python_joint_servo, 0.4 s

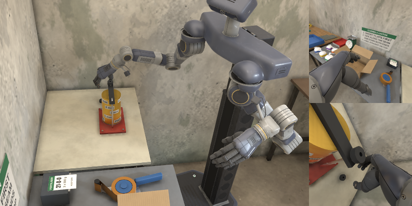R joints 89 46 -77 98 34 -65 -13, 468 -466 150, 3 -34 -94, 100 8 0, 44, tips 15 17 124, 24 76 126, 6 76 126, -10 40 66, -22 39 60. L joints -42 -52 126 128 100 -83 32, 278 392 380, 50 -50 -71, -78 -62 -11, 96, tips 15 12 123, 21 -106 124, 4 -106 125, -13 -107 122, -28 -104 102. Torso joints 632. Base. Camera 828 1007 1132, -34 -73 -59, -92 38 7
right.servo_j([1.557, 0.799, -1.344, 1.711, 0.594, -1.142, -0.222])
right.gripper.move(0.044)
right.move_thumb(0.015, 0.017, 0.124)
right.move_index(0.024, 0.076, 0.126)
right.move_middle(0.006, 0.076, 0.126)
right.move_ring(-0.010, 0.040, 0.066)
right.move_little(-0.022, 0.039, 0.060)
left.servo_j([-0.740, -0.905, 2.193, 2.237, 1.741, -1.449, 0.566])
left.gripper.move(0.096)
left.move_thumb(0.015, 0.012, 0.123)
left.move_index(0.021, -0.106, 0.124)
left.move_middle(0.004, -0.106, 0.125)
left.move_ring(-0.013, -0.107, 0.122)
left.move_little(-0.028, -0.104, 0.102)
torso.move(0.632)
base.move(0.000, 0.000, 0.000)

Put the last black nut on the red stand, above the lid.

right.servo_j([1.590, 0.723, -1.431, 1.480, 0.593, -0.872, -0.381])
right.move_index(0.024, 0.075, 0.126)
right.move_ring(-0.010, 0.040, 0.065)
right.move_little(-0.021, 0.039, 0.059)
